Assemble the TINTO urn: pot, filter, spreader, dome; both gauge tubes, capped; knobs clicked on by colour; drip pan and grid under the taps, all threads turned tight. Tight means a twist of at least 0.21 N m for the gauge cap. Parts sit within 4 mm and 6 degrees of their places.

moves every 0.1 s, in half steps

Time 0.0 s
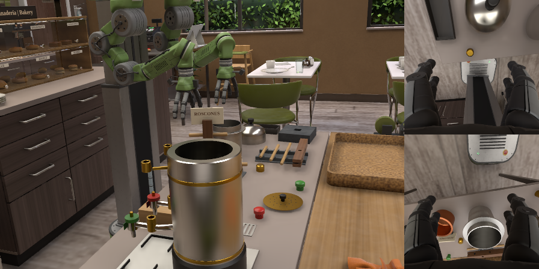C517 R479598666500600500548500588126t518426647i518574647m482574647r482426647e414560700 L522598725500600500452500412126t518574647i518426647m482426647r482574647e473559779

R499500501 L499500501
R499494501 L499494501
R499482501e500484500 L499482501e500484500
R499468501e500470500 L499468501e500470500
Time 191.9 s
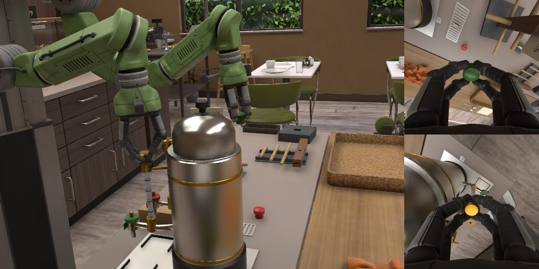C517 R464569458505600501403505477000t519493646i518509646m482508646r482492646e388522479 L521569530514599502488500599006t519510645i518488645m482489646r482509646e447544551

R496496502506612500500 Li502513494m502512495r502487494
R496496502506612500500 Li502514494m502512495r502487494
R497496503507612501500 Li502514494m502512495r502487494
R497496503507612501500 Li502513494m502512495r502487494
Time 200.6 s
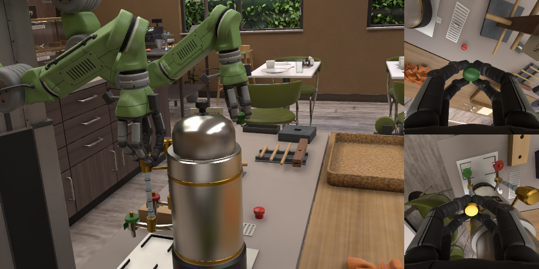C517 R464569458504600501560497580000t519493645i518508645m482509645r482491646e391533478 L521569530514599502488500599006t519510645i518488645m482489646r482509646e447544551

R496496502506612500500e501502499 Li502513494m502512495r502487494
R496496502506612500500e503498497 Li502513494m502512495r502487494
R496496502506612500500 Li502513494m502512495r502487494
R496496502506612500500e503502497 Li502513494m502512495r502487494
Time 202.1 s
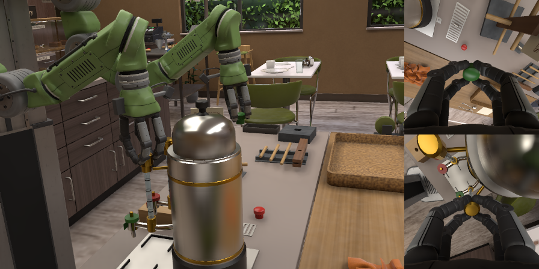C517 R464570458504600501567497426001t519492645i518509646m482509645r482491646e392536478 L521568530514599502488500599006t519510645i518488645m482489646r482509646e447543551

Rt499492501i500507500m500506500r500493500 Li502513494m502512495r502486494
Rt500490501i500508501m500508501r500491501 Li502513494m502512495r502486494
R497492500500478500500t500491502i500508502m500508502r500491502 Li502513494m502512495r502486494
R497488500499448499500t500496501i500505501m500506501 Li502513494m502512495r502486494
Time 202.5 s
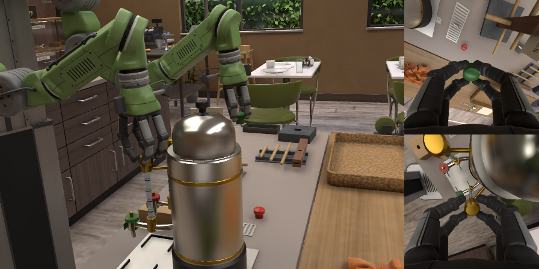C517 R464568458505600501574497433019t519482647i518517647m482518647r482482647e392535478 L520568530514599502488500599006t519510645i518488645m482489646r482509646e447543551

R497484500496420499500t500499500i500501500r500499500 Li502513494m502512495r502486494
R496482499496402499500t500501500m500499500 Li502513494m502512495r502486494
R496486499496394499500 Li502513494m502512495r502486494
R496494499496392499500 Li502513494m502512495r502486494
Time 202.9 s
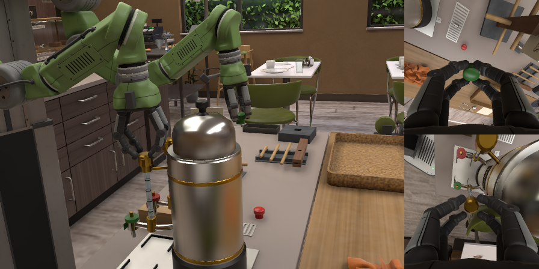C517 R464566458505600501600495497019t519482647i518518647m482518647r482482647e391531477 L521568530514599502488500599006t519510645i518488645m482489646r482509646e447543551

R497498500494392497500 Li502513494m502512495r502486494
R497500500494392497500 Li502513494m502512495r502486493
R497500500493392499500 Li502513494m502512495r502486493
R496500499493392499500 Li502513494m502512495r502486494
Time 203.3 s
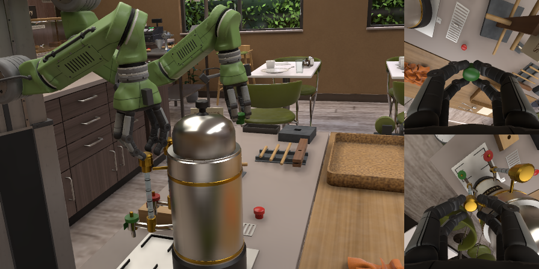C517 R464566458505600501572496569019t519483647i518518647m482517647r482482647e390528478 L521568530514599502488500599006t519510645i518488645m482489646r482509646e447543551

R496500502496392499500 Li502513494m502512495r502487494
R496498502496392499500 Li502513494m502512495r502487494
R496498499494392500500 Li502513494m502512495r502487494
R496500499493392499500 Li502513494m502512495r502486494
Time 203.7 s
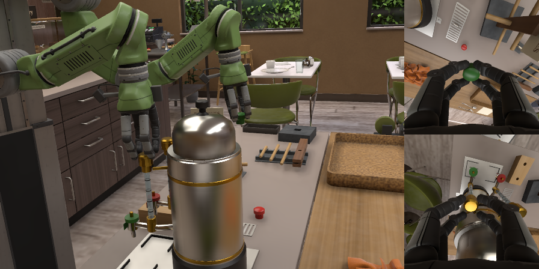C517 R464566458504600501502499600019t519483647i518518647m482517647r482482647e389525478 L521568530514599502488500599006t519510645i518488645m482489646r482509646e447543551

R497500500494392497500 Li502513494m502512495r502486494
R496498502496394499500 Li502513494m502512495r502487494
R497498500496394499500 Li502513494m502512495r502486494
R497500500494392497500 Li502513494m502512495r502486494
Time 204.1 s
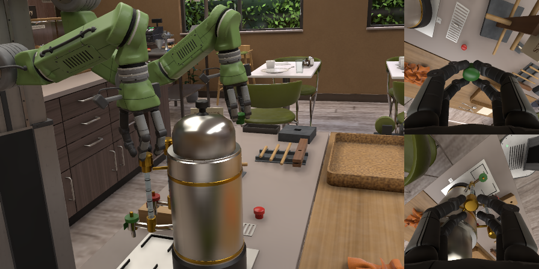C517 R464566458505600501432502573019t519483647i518518647m482517647r482482647e389521478 L521568530514599502488500599006t519510645i518488645m482489646r482509646e447543551

R497500500494392497500 Li502513494m502512495r502486494
R497498500494392497500 Li502513494m502512495r502486493
R497504500494392497500 Li502513494m502512495r502486493
R496512499494392500500 Li502513494m502512495r502486493
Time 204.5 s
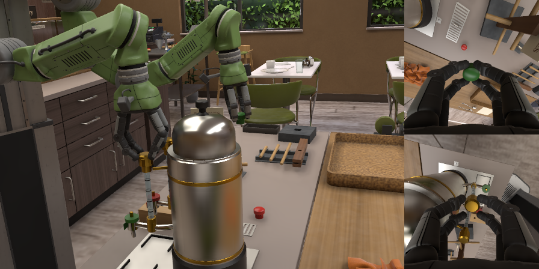C517 R464567458505600501400505503019t519483647i518518647m482517647r482482647e388518479 L521568530514599502488500599006t519510645i518488645m482489646r482509646e447543551

R494516500494402500500 Li502513494m502512495r502487494
R497514500496416499500e497486500 Li502513494m502512495r502487494e501502499
R497510500497444497500 Li502513494m502512495r502487494
R497502500499476499500 Li502513494m502512495r502487494
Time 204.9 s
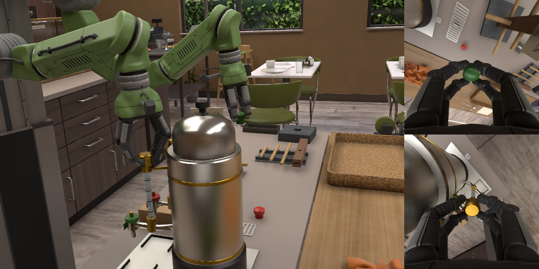C517 R464570458505600501412505453019t519483647i518518647m482517647r482482647e387516479 L521568530514599502488500599006t519510645i518488645m482489646r482509646e447544551

Li502513494m502512495r502487494
Li502513494m502512495r502487494
Rt500504500i500497500m500497500r500503500 Li502513494m502512495r502487494
Rt500508500i500490500m500491500r500510500 Li502513494m502512495r502487494
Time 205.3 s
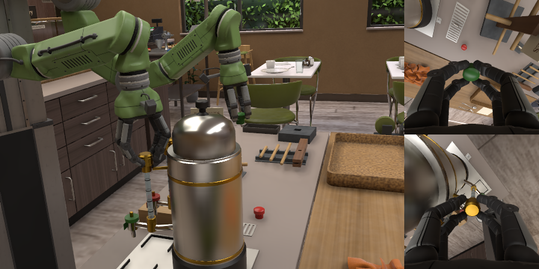C517 R464570458505600501412505453017t519484647i518517647m482517647r482483647e387516479 L521568530514599502488500599006t519510645i518488645m482489646r482509646e447544551

Ri500491500m500491500r500509500 Li502513494m502512495r502487494
Ri500490500 Li502513494m502512495r502487494
Rt500503499i500486497m500493498r500505499 Li502513494m502512495r502487494
Rt500505498i500483495m500490497r500507498 Li502513494m502512495r502487494
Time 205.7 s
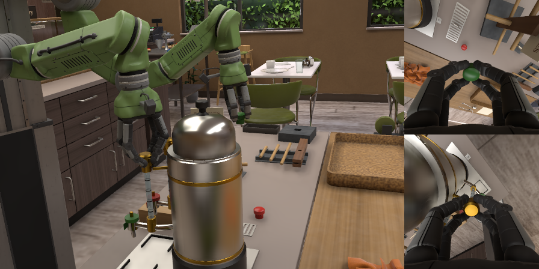C517 R464570458505600501412505453005t519489647i518510648m482511648r482489647e387516479 L520568530514599502488500599006t519510645i518488645m482489646r482509646e447544551

Rt499506498i500481493m500487496r500510498 Li502513494m502512495r502487494
Rt499507497i500481491m500486495r500512497 Li502513494m502512495r502487494
Rt499508497i500483491m500485494r500514495 Li502513494m502512495r502487494
Rt499510496i500486492m500484493r500515493 Li502513494m502512495r502487494
Li502513494m502512495r502487494
Li502513494m502512495r502487494
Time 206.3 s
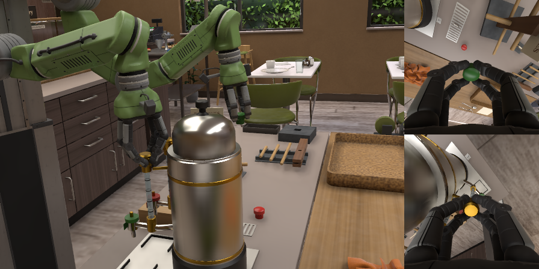C517 R464570458505600501412505453003t518490647i518509648m482509648r482491647e387516479 L520568530514599502488500599006t519510645i518488645m482489646r482509646e447544551

Li502513494m502512495r502487494
Li502513494m502512495r502487494
R497498503501522499500 Li502513494m502512495r502487494
R497498503503552500500 Li502513494m502513495r502487494
